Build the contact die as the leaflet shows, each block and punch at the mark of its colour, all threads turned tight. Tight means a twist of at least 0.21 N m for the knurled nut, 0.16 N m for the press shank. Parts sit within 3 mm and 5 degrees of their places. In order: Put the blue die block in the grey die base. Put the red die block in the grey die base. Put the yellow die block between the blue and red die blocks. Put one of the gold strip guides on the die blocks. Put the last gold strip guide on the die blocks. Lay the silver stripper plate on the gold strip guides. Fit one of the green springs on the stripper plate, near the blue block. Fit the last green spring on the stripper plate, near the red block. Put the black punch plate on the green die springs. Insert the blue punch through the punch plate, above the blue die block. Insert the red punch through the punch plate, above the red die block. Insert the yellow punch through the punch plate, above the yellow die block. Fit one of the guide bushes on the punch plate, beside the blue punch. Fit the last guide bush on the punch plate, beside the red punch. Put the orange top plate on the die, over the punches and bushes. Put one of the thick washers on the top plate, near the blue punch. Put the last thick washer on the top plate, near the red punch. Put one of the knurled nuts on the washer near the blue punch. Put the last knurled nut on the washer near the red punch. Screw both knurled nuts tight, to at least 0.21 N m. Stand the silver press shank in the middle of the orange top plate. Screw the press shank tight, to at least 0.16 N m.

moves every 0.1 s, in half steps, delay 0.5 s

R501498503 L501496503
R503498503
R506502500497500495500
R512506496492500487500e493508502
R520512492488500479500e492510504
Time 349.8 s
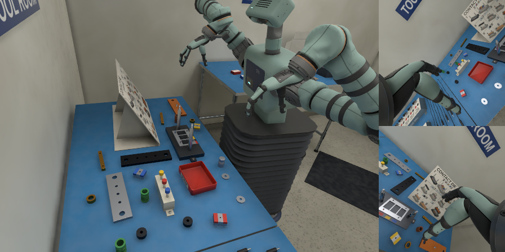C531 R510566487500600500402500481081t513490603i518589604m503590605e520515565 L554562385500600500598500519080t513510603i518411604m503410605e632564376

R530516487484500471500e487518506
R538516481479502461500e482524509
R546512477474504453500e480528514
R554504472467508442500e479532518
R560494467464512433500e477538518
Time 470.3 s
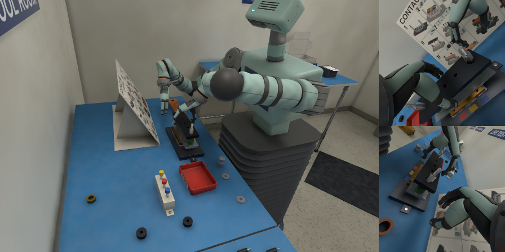C531 R481625492500600500500500400038t513514604i518565606m503564606e517623559 L504622464500600500595500532067t513501604i518421605m503421606e530552401

L503438499
L503458499e508480493
L501476498e504494493
Le499506497
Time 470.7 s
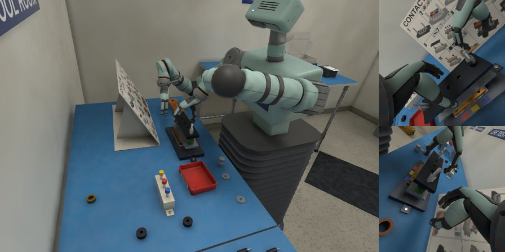C531 R481625492500600500500500400038t513514604i518565606m503564606e517623559 L504618464500600500595500532066t513501605i518421605m503422606e530550401

hold
hold
hold
hold
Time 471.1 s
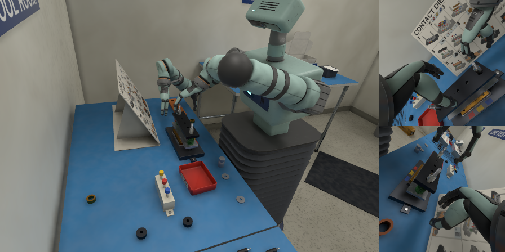C531 R481625492500600500500500400038t513514604i518565606m503564606e517623559 L504606464500600500595500532065t513500605i518421605m503422606e533541400

Lt500501500i500499500
Lt500503500i499497500m500511498
Lt500506500i497493500m500530485
Lt500509499i495491499m501537469
Lt500508498m502529465
Li498497499m501513475
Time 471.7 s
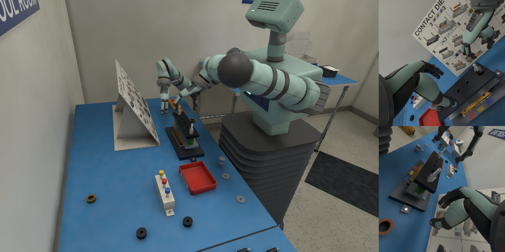C531 R481625492500600500500500400038t513514604i518565606m503564606e517623559 L504606464500600500595500532065t513500605i518421605m503422606e533541400

hold
Lt500501500m500502494
Lm500500496
L502496496t500492502i500503501
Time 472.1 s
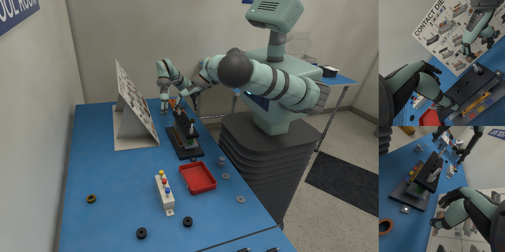C531 R481625492500600500500500400038t513514604i518565606m503564606e517623559 L504606464500600500595500532060t513507604i514413605m504456584e533541400

L502488483500506500500t500486501i499508501
L499480463500512500500t500487501i500511501
L493482431500524500500t500489500i500512501
L488490400500534500500t500489500i500512500
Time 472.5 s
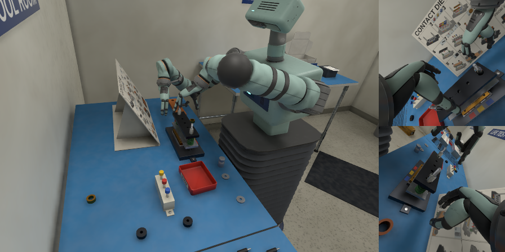C531 R481625492500600500500500400038t513514604i518565606m503564606e517623559 L504606464500600500595500532061t513511603i513411604m505464565e533541400

L488496379502540501500t500488500i500512500
L487498372502542501500t500488500i500510500
L486496369499544502500t500490500i500511500
L483496370497546501500t501493499i501509499m500500499
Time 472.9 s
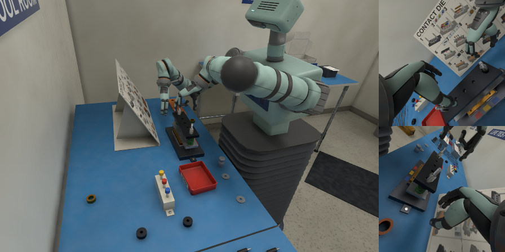C531 R481625492500600500500500400038t513514604i518565606m503564606e517623559 L503604458501600500597499526043t513498605i513421605m505463563e535542394

L483498370497546501500t500502500i500502500
L483500370499546502500t500499500i500502500
L483510370500546500500t501489498i501512498
L482526372499544502500t500499500i500502500
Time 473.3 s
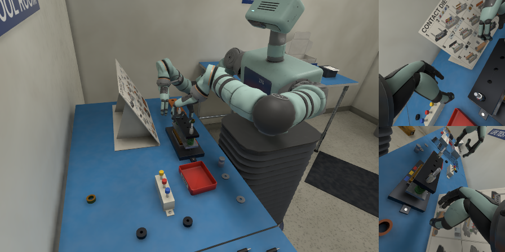C531 R481625491500600500500500400038t513514604i518565606m503564606e517623559 L500603432501600501600499495023t513485605i513435606m505463563e551554365

L485554384499540502500t500492498i500508498
L488574404497536501500t499504501i499495501
L493576436497526501500
L499564468497514501500
